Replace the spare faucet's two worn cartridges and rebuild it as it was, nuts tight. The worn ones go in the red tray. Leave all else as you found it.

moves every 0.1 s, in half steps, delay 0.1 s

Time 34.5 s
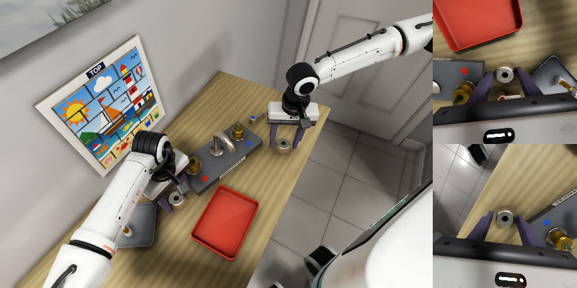C554 R542658361500600500400500509063e614567367 L459659315500600500440500420062e447584241

R482406505500516500500e497458483 L505426509500506500500
R459410512500540500500e469458477 L510424526500520500500
R431428522500566500500e438468472 L517432545500536500500
R405460532500588500500e407486467 L526452569498554499500
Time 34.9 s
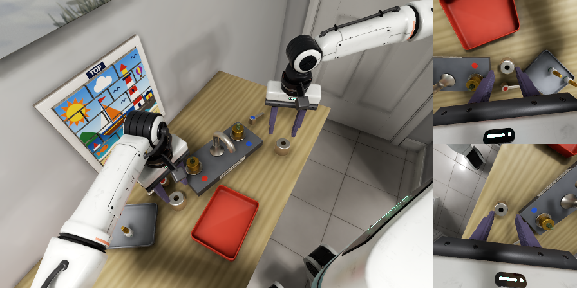C554 R535640363500600500405500532056e607559362 L461644319500600501431500427056e449578246

R390488536500602500500e387510463 L534472585498568499500
R395506534500598500500e391526460 L533490583500566500500
R411514528502584501500e404534459 L529500568502556501500
R438518521502560501500 L519508546502538501500
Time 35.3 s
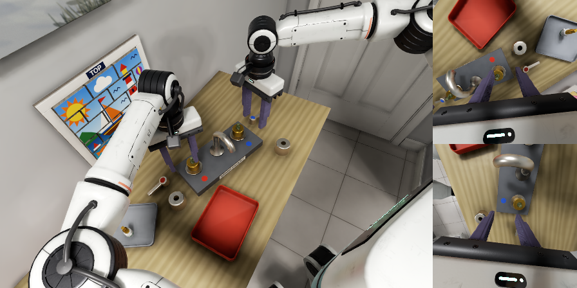C554 R513637370501600499450501586056e583564354 L468638336501600499406500467056e456576264

R464520512502534501500 L510512526502520501500
R485514509502516501500 L504510511502508501500
hold
hold
